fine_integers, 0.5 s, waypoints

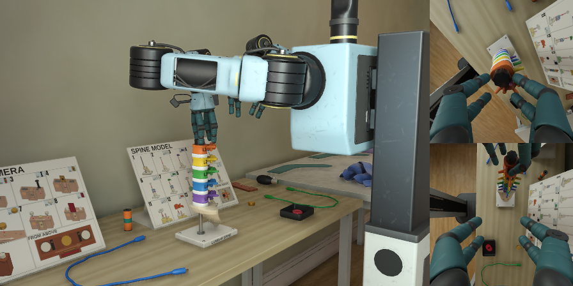R 424 -104 371, -1 34 -94, 100 2 0, 61, tips 19 -39 131, 19 38 131, -19 38 131, -19 -39 131. L 438 65 305, -5 -7 -100, 83 -56 0, 34, tips 19 25 131, 19 -26 131, -19 -25 131, -19 25 131. Base. Camera -386 934 466, 66 -73 -15, -74 -67 -1
42356,-10403,37097,-20074,-20507,-3539,6106,1858,-3879,13121,1857,3847,13095,-1857,3846,13090,-1857,-3867,13082,43793,6456,30470,27373,14529,-1222,3443,1915,2506,13060,1857,-2557,13115,-1857,-2519,13076,-1857,2476,13066,0,0,0

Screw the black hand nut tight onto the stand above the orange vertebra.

42360,-10402,37107,-20082,-20516,-3522,6135,1858,-3920,13112,1857,3855,13078,-1857,3814,13117,-1857,-3850,13069,45815,6520,30422,14024,27268,-645,3426,1915,2483,13056,1857,-2591,13042,-1857,-2527,13070,-1857,2506,13072,-22,-12,0
